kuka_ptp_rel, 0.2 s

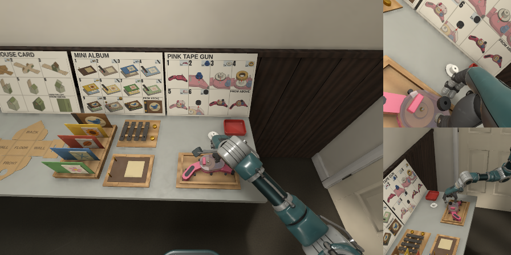R joints 13 31 -36 115 10 -77 41, 480 -100 54, -1 1 -100, 100 4 -1, 35, tips 15 22 125, 23 72 125, 6 72 125, -10 40 66, -21 40 59. Torso joints 750. Base. Head 0 52. Camera 127 -4 685, 62 0 -79, 0 -100 0

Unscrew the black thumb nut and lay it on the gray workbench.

PTP_REL {A1 -0.29, A2 -10.70, A3 0.89, A4 -3.17, A5 -16.95, A6 -14.83, A7 16.49}
GRIP(35.1)
